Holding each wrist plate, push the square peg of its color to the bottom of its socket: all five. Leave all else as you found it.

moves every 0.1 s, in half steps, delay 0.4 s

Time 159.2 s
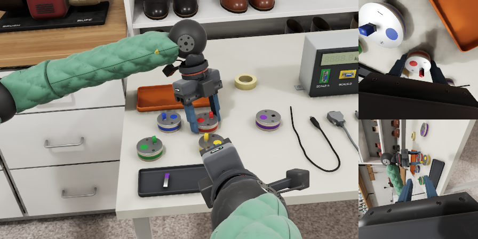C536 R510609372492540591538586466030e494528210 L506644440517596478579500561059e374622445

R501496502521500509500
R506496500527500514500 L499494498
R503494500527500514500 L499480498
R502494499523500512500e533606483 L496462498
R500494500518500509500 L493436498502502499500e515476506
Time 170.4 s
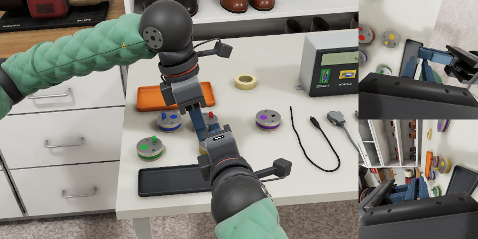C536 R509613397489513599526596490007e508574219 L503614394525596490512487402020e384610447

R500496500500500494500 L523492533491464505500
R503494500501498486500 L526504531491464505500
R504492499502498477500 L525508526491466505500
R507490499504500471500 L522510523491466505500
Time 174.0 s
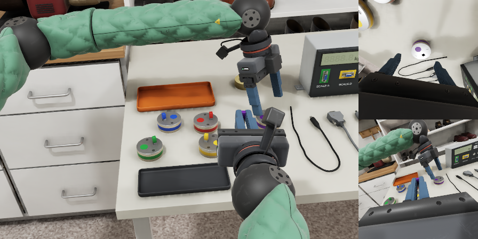C536 R523606399500508600600505500007e509590218 L543630440523596482563500578086e404585446

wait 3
L495510497500500500492
L493526495
L493536495500502500500
L496536495
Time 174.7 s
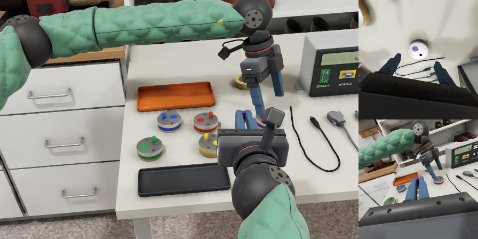C536 R523606399500507600600505500007e509590218 L545631442524596482560500580086e405585446

L497534497
L497526497
L496516498
L496508498
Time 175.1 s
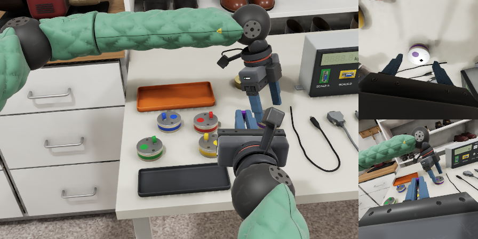C536 R522606399500508600600505500007e509590218 L544638441523596482560500580078e404586446

hold
hold
L499496498501500502460
L499496498501500502460
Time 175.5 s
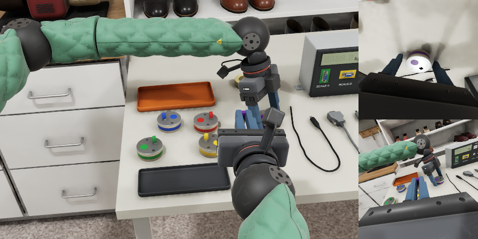C536 R522606399500507600600505500007e509590218 L544644441523596482560500580078e404587446

L497496497500500500460
L496496498500500500460
L496496498500500500490
L497496497500500500490
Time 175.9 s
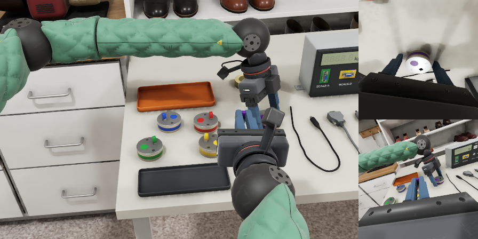C536 R522606399500507600600505500007e509590218 L544644441523596482560500580076e404587446

L497496497500500500490
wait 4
L497478497
L496458495
L486438478499504498500
L474426457497508500500
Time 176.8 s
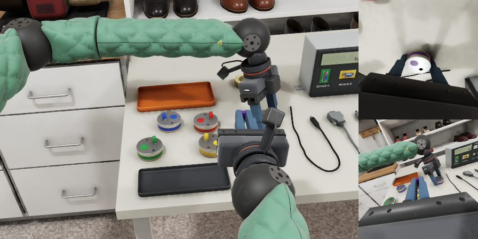C536 R522606399500507600600505500007e509590218 L544644441523596482560500580059e404586446

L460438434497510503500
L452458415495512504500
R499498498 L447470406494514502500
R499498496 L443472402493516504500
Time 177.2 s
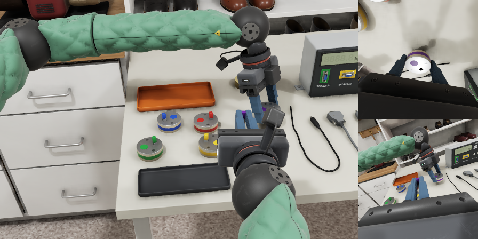C536 R523606399500507600600505500007e509590218 L543635438523596481562500579059e403587446

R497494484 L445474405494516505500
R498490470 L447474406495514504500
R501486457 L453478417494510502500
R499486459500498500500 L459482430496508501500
